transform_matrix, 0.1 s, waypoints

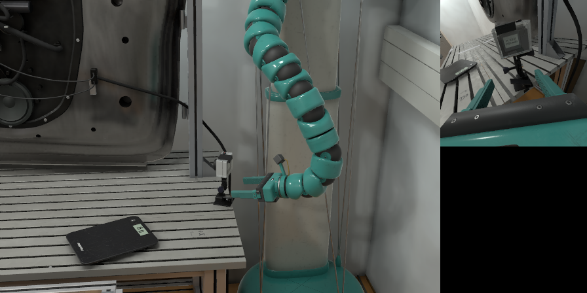R 367 -326 74, -48 -85 -22, -87 49 0, 86. Camera 1890 -553 883, -91 10 -40, 10 99 1
matrix: -0.107 -0.870 -0.482 0.367 -0.197 0.493 -0.847 -0.326 0.974 0.005 -0.224 0.074; gripper: 0.086

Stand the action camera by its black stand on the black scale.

matrix: -0.082 -0.908 -0.411 0.349 -0.173 0.419 -0.891 -0.358 0.982 -0.002 -0.191 0.062
